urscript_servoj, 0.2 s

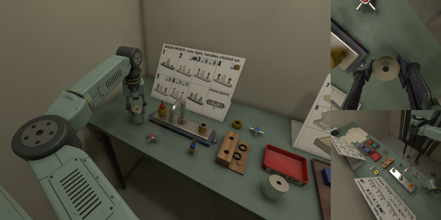R joints -87 99 84 78 82 98 143, 628 435 72, 0 0 -100, -71 71 0, 49. Torso joints 583. Base. Head 31 40. Camera 229 44 523, 66 40 -64, 52 -86 0
servoj([-1.5139, 1.7314, 1.4620, 1.3583, 1.4319, 1.7123, 2.4935])
rq_move(151)
set_torso([0.583])
set_base([0.000, 0.000, 0.0000])
set_head([0.5437, 0.6907])

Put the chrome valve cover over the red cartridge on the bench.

servoj([-1.5179, 1.7162, 1.4746, 1.3704, 1.4443, 1.6951, 2.4890])
rq_move(179)
set_base([0.000, 0.000, 0.0001])
